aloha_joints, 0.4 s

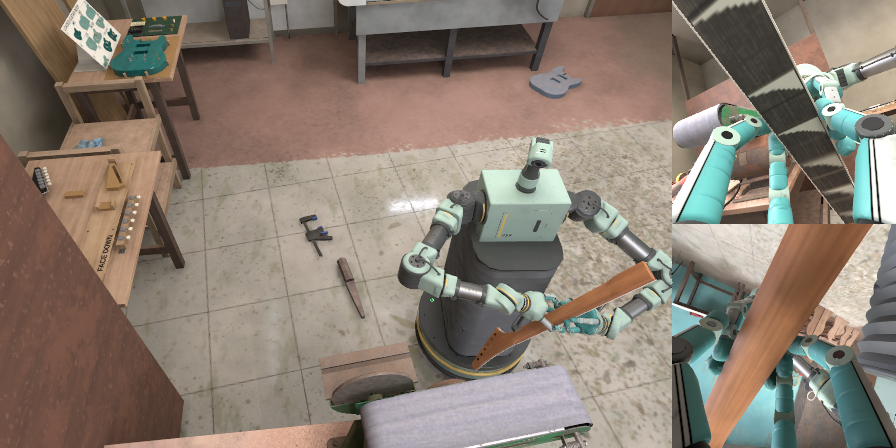R joints 99 37 -98 115 -59 41 43, 405 48 961, -16 83 -54, -99 -12 11, 45, tips 0 -67 147, 11 6 147, -10 7 147. L joints 57 53 -88 111 -118 -60 -46, 442 79 985, 18 -80 57, -98 -14 11, 36, tips 0 43 149, 9 -15 148, -10 -15 148. Torso joints 244. Base. Camera 1232 -609 2339, -66 -3 -75, -1 100 -3
[1.002, 0.921, -1.536, 1.940, -2.066, -1.054, -0.805, 0.26, 0.000, 0.043, 0.149, 0.009, -0.015, 0.148, -0.010, -0.015, 0.148, 1.728, 0.641, -1.708, 2.003, -1.038, 0.713, 0.757, 0.32, 0.000, -0.067, 0.147, 0.011, 0.006, 0.147, -0.010, 0.007, 0.147, 0.244, 0.000, 0.000, 0.000]

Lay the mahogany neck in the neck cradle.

[1.001, 0.920, -1.534, 1.944, -2.061, -1.052, -0.807, 0.15, 0.000, -0.003, 0.129, -0.002, 0.015, 0.134, 0.001, 0.015, 0.134, 1.729, 0.641, -1.708, 2.003, -1.039, 0.713, 0.757, 0.14, 0.000, -0.012, 0.143, 0.009, 0.001, 0.146, -0.010, 0.000, 0.145, 0.244, 0.000, 0.000, 0.000]
